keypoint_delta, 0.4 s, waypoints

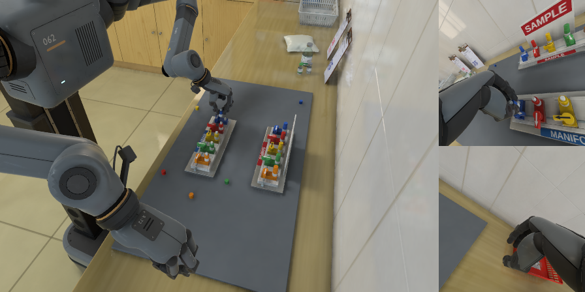R -83 504 248, 1 100 0, 93 -1 -37, 28, tips 17 24 123, 25 68 125, 6 69 124, -13 40 67. L 5 658 878, 0 100 1, -96 0 -27, 7, tips 17 -35 123, 25 -59 124, 6 -58 124, -14 -43 57. Base. Camera 755, 0 69 72, 100 0 0

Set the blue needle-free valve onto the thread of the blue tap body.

R500500499496501503505501500t500500500i500500500m500500500r500500500 L516502498515500495485499515t501489496i500505498m500506497r500501501 B500500500
